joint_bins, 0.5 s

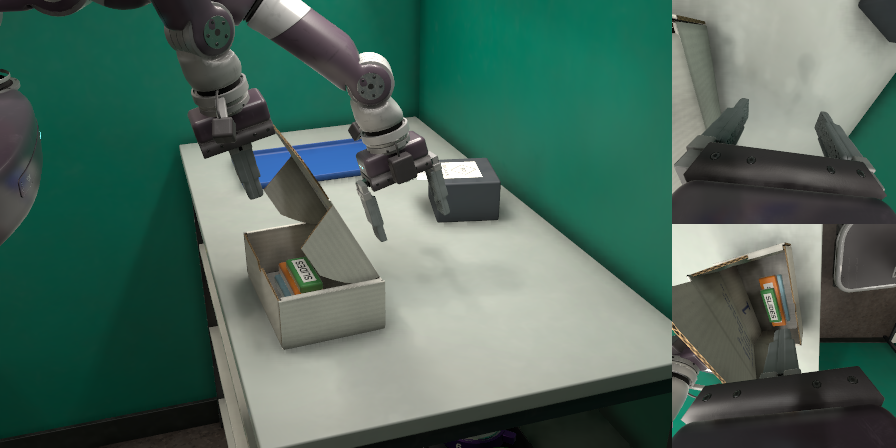R joints -28 14 41 99 -1 12 -63, 410 -6 196, 22 11 -97, -97 0 -22, 0. L joints -15 75 8 44 -1 37 -74, 651 31 93, 26 -6 -96, 97 2 26, 94. Torso joints 820. Base. Camera 267 -947 585, 24 87 -43, 96 -28 -4

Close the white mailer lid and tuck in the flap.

130 150 131 113 129 119 121 0 121 132 132 131 130 127 138 255 128 128 128 128
